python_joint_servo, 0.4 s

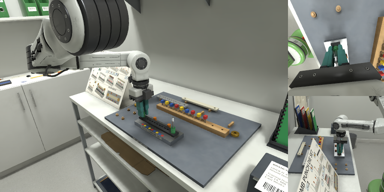R joints -99 75 106 119 -69 -84 67, 598 203 66, 0 0 -100, 100 -1 0, 16. Torso joints 486. Base. Camera 169 -333 443, 58 71 -40, 75 -66 -7
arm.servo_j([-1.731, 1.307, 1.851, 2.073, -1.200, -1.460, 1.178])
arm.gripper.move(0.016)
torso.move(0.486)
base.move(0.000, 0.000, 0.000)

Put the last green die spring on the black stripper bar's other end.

arm.servo_j([-1.730, 1.304, 1.854, 2.069, -1.195, -1.458, 1.179])
arm.gripper.move(0.028)
